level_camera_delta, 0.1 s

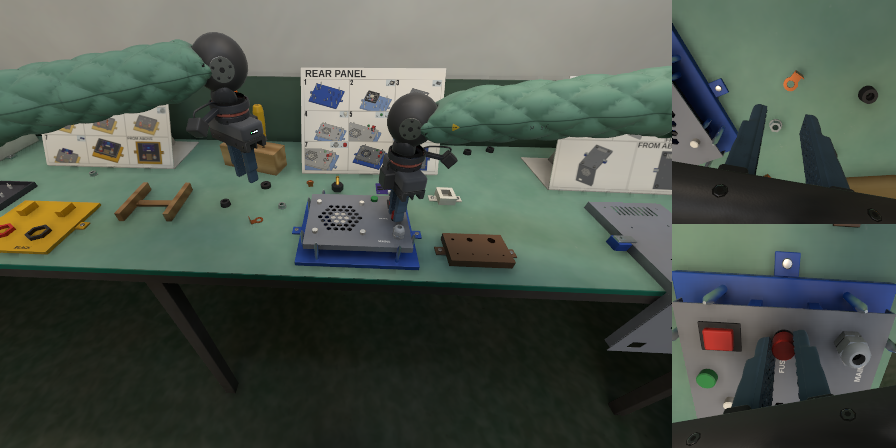R 135 400 490, 0 100 0, 23 0 -97, 18. L -192 320 526, 0 100 0, -79 0 61, 30. Base. Head 3 41. Camera 468, 0 66 75, 100 0 0

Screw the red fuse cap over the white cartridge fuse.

R500502500500553500482 L500500500 B500500500 E501500
